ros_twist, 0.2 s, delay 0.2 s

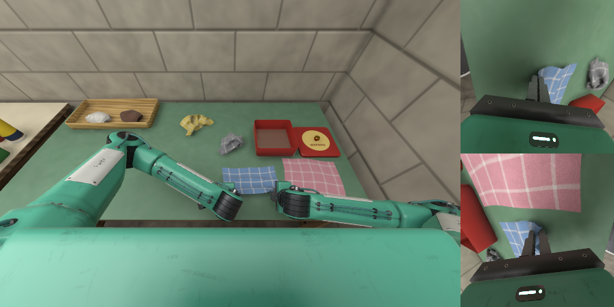R 378 -199 18, 51 -1 -86, -86 0 -51, 9. L 371 6 20, 50 0 -87, 87 1 50, 2. Base. Head 0 54. Camera 127 -1 660, 58 0 -81, 0 -100 0

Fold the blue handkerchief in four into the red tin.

right_twist: {linear: {x: -0.001, y: 0.001, z: 0.003}, angular: {x: 0.00, y: 0.00, z: 0.00}}
right_gripper: {position: 0.005}
left_twist: {linear: {x: -0.001, y: -0.004, z: 0.001}, angular: {x: 0.00, y: 0.00, z: 0.00}}
left_gripper: {position: 0.012}
cmd_vel: {linear: {x: 0.000, y: 0.000}, angular: {z: 0.00}}
head: {pan: 0.00, tilt: 0.00}
